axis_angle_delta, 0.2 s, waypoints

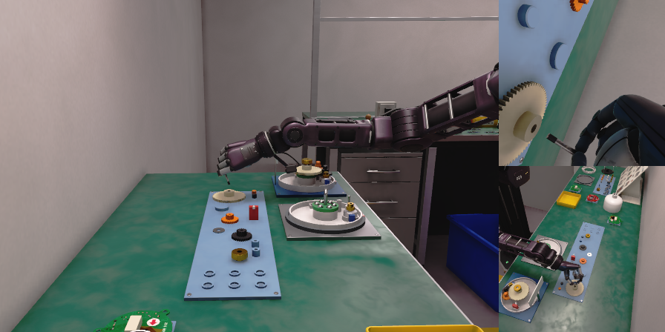R 674 -367 70, 71 -49 -51, 55 84 -3, 0, tips 15 32 91, 17 45 92, 6 38 54, -9 35 48, -18 35 43. Base. Camera 445 591 332, 16 -96 -24, -99 -16 -1

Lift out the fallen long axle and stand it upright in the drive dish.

position: 0.0 0.2 -0.3; rotation: -0.53 -0.85 0.00 6.0; thumb: 0.0 0.4 -0.2; index: 0.0 -0.5 -0.3; middle: 0.0 0.0 0.0; ring: 0.0 0.0 0.0; little: 0.0 0.0 0.0
base: 0.0 0.0 0.0
